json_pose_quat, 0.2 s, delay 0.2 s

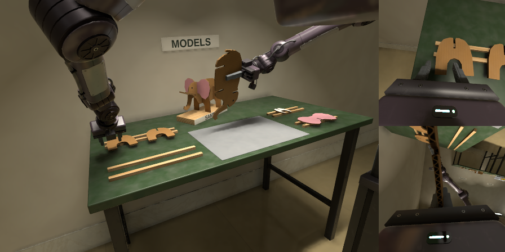R 492 -32 248, -4 99 -14, -95 -9 -30, 6. L 599 440 51, 64 0 -77, 1 -100 1, 55. Base. Camera -210 461 363, 86 -38 -35, -43 -90 -7
{"right": {"position": [0.492, -0.032, 0.248], "rotation": [0.518, -0.619, 0.434, 0.399], "gripper": 0.006}, "left": {"position": [0.599, 0.440, 0.051], "rotation": [0.001, 0.940, 0.006, 0.341], "gripper": 0.055}, "base": [0.000, 0.000, 0.000]}

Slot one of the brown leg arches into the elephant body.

{"right": {"gripper": 0.000}, "left": {"position": [0.598, 0.440, 0.037], "rotation": [-0.005, 0.939, 0.006, 0.343]}}
